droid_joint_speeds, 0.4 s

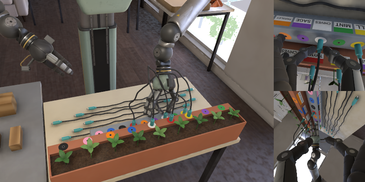R joints 85 93 -97 130 -31 12 -64, 471 -243 241, 44 67 -60, -82 2 -58, 27, tips 0 -23 145, 23 101 131, 0 21 147, -23 102 130. L joints 95 27 -121 100 -43 -30 66, 636 97 91, 55 -10 -83, 5 100 -8, 14, tips 0 17 143, 23 -78 145, 0 -14 146, -23 -78 145. Torso joints 748. Base. Camera 1162 -278 711, -70 32 -64, 36 93 7

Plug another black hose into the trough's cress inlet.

[0.00, 0.00, 0.00, 0.00, 0.00, 0.00, 0.00, 0.78, 0.000, 0.000, 0.000, 0.000, 0.000, 0.000, 0.000, 0.000, 0.000, 0.000, 0.000, 0.000, 0.19, 0.13, 0.03, 0.47, -0.26, -0.11, 0.31, 0.84, 0.000, 0.003, 0.004, 0.000, -0.050, -0.031, 0.000, -0.011, 0.001, 0.000, -0.044, -0.026, 0.002, 0.000, 0.000, 0.000]
